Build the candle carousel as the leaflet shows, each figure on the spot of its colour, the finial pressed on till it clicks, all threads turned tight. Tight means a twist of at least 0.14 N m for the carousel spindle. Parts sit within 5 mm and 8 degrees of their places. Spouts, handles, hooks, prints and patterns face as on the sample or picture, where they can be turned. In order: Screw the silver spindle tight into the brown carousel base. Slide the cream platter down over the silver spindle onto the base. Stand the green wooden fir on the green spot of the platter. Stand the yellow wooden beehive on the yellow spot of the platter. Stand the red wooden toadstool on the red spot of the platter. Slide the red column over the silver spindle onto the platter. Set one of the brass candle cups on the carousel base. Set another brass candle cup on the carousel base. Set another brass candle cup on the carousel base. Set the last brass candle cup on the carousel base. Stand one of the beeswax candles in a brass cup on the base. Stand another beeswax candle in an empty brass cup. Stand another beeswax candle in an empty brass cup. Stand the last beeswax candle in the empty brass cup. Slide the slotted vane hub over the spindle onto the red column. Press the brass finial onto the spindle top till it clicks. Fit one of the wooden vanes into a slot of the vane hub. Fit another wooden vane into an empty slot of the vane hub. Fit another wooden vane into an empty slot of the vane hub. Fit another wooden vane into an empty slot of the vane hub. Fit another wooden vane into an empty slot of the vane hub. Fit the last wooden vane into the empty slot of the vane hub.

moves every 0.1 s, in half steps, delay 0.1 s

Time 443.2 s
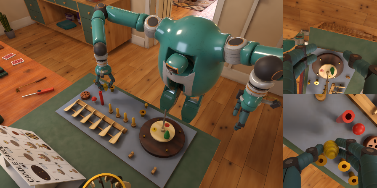C543 R448685460501599486401499486021t500481645i512518646m488519646e441606540 L590636358500600500457500410050t500534645i512467647m488467647e658596383

R563478436501482499500e481514431
R569492430501480499500
R570498429500480500500
R570498429499482501500
R570502431500482500500
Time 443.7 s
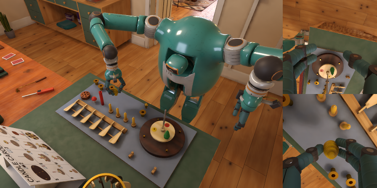C543 R468681440503599487405499468021t500481645i512518646m488519646e437613516 L590636358500600500457500410050t500534645i512467647m488467647e657597383

R570500429500482500500
R570500429499480499500e516514401
R571500427499480499500
R570500429500482500500
R570500429500482500500
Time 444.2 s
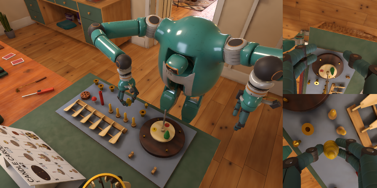C543 R485681422506599488412500453021t500481645i512518646m488519646e440617494 L590636358500600500457500410050t500534645i512467647m488467647e657597383

R570500429499480499500
R569500430499480499500
R570498429500482500500e553502417
R570500431499482501500e559498420
R566500433497482500500e560502430
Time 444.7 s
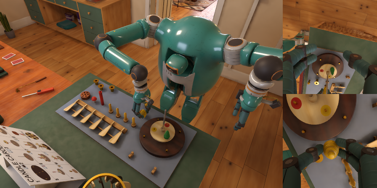C543 R507681400508599490423500436021t500481645i512518646m488519646e456619465 L590636358500600500457500410050t500534645i512467647m488467647e657597383

R560502439499484499500e557506439
R542508457499490499500
R522518477499494499500
R507512490
hold
